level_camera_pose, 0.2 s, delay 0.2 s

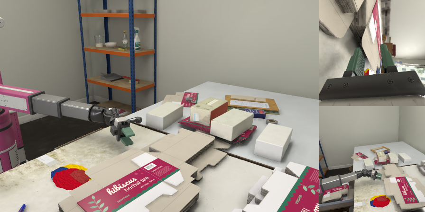R -126 499 968, 54 22 -81, 17 -97 -16, 36. Camera 581, 0 34 94, 100 -1 0
R468625492554522419517403484036

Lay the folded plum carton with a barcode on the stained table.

R474632483554523419517403484036
